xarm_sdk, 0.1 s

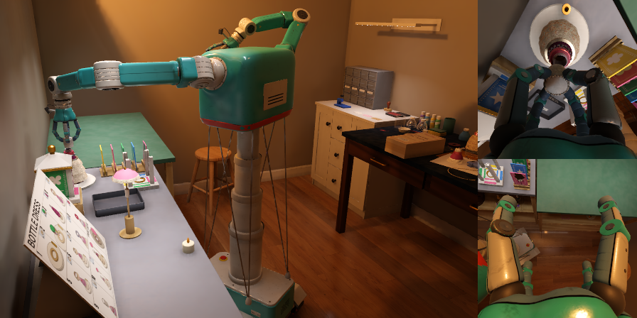R 310 -188 464, 49 48 -73, 35 -87 -34, 126, tips 0 -73 123, 72 0 123, 0 72 123, -72 0 123. L 500 546 200, -1 0 -100, 81 -58 0, 27, tips 0 19 123, 20 0 122, 0 -21 123, -20 0 122. Base. Camera -896 1397 664, 53 -78 -34, -83 -56 1
right.set_servo_cartesian([310.1, -188.1, 464.3, -155.1, -36.3, 6.5])
right.set_gripper_position(850)
right.move_thumb(0.0, -72.5, 123.2)
right.move_index(72.4, 0.0, 123.3)
right.move_middle(0.0, 72.4, 123.3)
right.move_ring(-72.4, 0.0, 123.3)
left.set_servo_cartesian([500.5, 545.8, 200.5, -179.7, 0.2, 54.3])
left.set_gripper_position(181)
left.move_thumb(0.0, 18.8, 122.5)
left.move_index(20.4, 0.0, 122.5)
left.move_middle(0.0, -21.5, 122.7)
left.move_ring(-20.0, 0.0, 122.3)
base.move(0.0, 0.0, 0.0)

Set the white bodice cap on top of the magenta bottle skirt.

right.set_servo_cartesian([309.9, -188.0, 464.3, -155.2, -36.3, 6.5])
left.set_servo_cartesian([512.8, 542.3, 198.1, -179.7, 0.2, 64.8])
left.set_gripper_position(81)
left.move_thumb(0.0, -7.1, 106.5)
left.move_index(-14.6, 0.0, 98.5)
left.move_middle(0.0, 14.5, 97.7)
left.move_ring(13.9, 0.0, 98.3)
